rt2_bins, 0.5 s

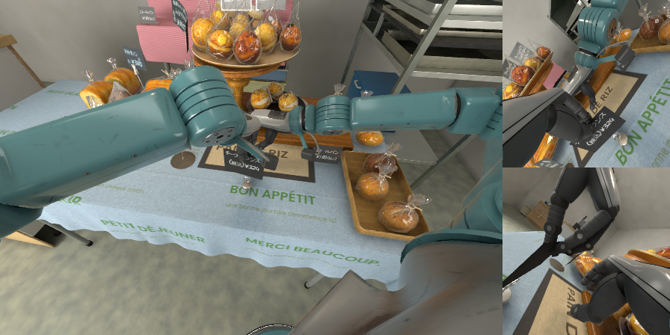R 567 -269 70, 42 27 -87, 73 46 50, 39, tips 15 20 124, 21 74 125, 4 74 125. L 494 -207 110, 14 1 -99, -56 83 -7, 0, tips 16 -41 124, 21 -52 126, 4 -53 125. Camera 238 -45 417, 53 -38 -76, -58 -82 0

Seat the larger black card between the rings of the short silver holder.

0 128 128 128 128 128 128 151 128 128 128 128 128 128 128 128 128 128 129 122 128 128 128 255 128 128 128 128 128 128 128 128 128
